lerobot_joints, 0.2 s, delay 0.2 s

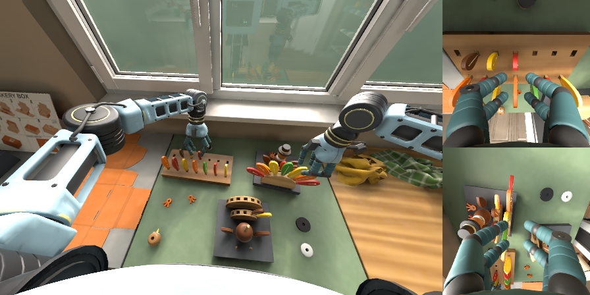R joints 109 69 -108 121 97 -84 -129, 405 -253 218, -1 5 -100, -100 0 1, 24, tips 19 -20 131, 19 20 131, -19 20 131, -19 -20 131. L joints 86 20 -104 58 -74 92 -57, 513 146 117, -34 2 -94, -6 -100 0, 28, tips 19 22 131, 19 -22 131, -19 -22 131, -19 22 131. Torso joints 688. Base. Camera 130 6 632, 62 6 -78, 9 -100 0
{"right_j1.pos": 108.8, "right_j2.pos": 68.8, "right_j3.pos": -108.3, "right_j4.pos": 121.3, "right_j5.pos": 97.3, "right_j6.pos": -83.9, "right_j7.pos": -128.9, "right_grip.pos": 22, "right_thumb_x.pos": 18.6, "right_thumb_y.pos": -19.9, "right_thumb_z.pos": 130.9, "right_index_x.pos": 18.6, "right_index_y.pos": 20.3, "right_index_z.pos": 131.2, "right_middle_x.pos": -18.6, "right_middle_y.pos": 19.9, "right_middle_z.pos": 131.0, "right_ring_x.pos": -18.6, "right_ring_y.pos": -20.1, "right_ring_z.pos": 131.3, "left_j1.pos": 85.9, "left_j2.pos": 19.6, "left_j3.pos": -103.6, "left_j4.pos": 58.0, "left_j5.pos": -74.3, "left_j6.pos": 91.7, "left_j7.pos": -56.7, "left_grip.pos": 25, "left_thumb_x.pos": 18.9, "left_thumb_y.pos": 22.4, "left_thumb_z.pos": 131.0, "left_index_x.pos": 18.6, "left_index_y.pos": -22.2, "left_index_z.pos": 131.2, "left_middle_x.pos": -18.6, "left_middle_y.pos": -21.6, "left_middle_z.pos": 131.5, "left_ring_x.pos": -18.6, "left_ring_y.pos": 21.8, "left_ring_z.pos": 130.9, "t1.pos": 688.3, "forward.pos": 0.0, "left.pos": 0.0, "turn_left.pos": 0.0}

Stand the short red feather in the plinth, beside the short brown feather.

{"right_j1.pos": 109.2, "right_j2.pos": 67.1, "right_j3.pos": -108.5, "right_j4.pos": 119.8, "right_j5.pos": 95.9, "right_j6.pos": -85.9, "right_j7.pos": -128.6, "right_grip.pos": 22, "right_thumb_x.pos": 18.5, "right_thumb_y.pos": -19.8, "right_thumb_z.pos": 130.9, "right_index_x.pos": 18.6, "right_index_y.pos": 21.0, "right_index_z.pos": 130.8, "right_middle_x.pos": -18.6, "right_middle_y.pos": 19.7, "right_middle_z.pos": 131.2, "right_ring_x.pos": -18.6, "right_ring_y.pos": -20.2, "right_ring_z.pos": 131.2, "left_j1.pos": 85.5, "left_j2.pos": 19.1, "left_j3.pos": -103.7, "left_j4.pos": 57.1, "left_j5.pos": -74.4, "left_j6.pos": 91.6, "left_j7.pos": -57.0, "left_grip.pos": 25, "left_thumb_x.pos": 18.9, "left_thumb_y.pos": 22.0, "left_thumb_z.pos": 131.7, "left_index_x.pos": 18.6, "left_index_y.pos": -22.3, "left_index_z.pos": 131.2, "left_middle_x.pos": -18.6, "left_middle_y.pos": -21.7, "left_middle_z.pos": 131.4, "left_ring_x.pos": -18.6, "left_ring_y.pos": 21.6, "left_ring_z.pos": 131.7, "t1.pos": 688.3, "forward.pos": 0.0, "left.pos": 0.0, "turn_left.pos": 0.0}
